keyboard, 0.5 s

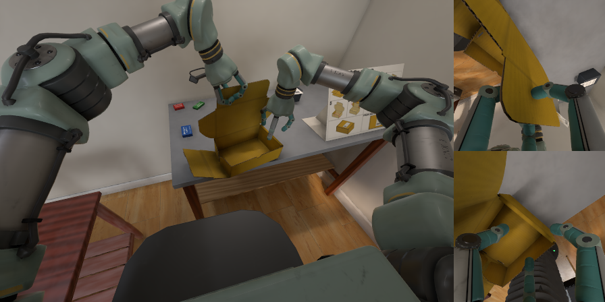R 182 380 476, -2 100 7, 59 6 -80, 77, tips 0 -46 147, 40 24 147, -41 23 147. L 25 257 480, 40 90 17, -38 0 92, 1, tips 0 12 131, 6 -4 130, -5 -4 129. Base. Camera 504, 0 73 68, 100 0 0

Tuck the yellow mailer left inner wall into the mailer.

R> a8 r6 w3 e28 j1 x1 L> z3
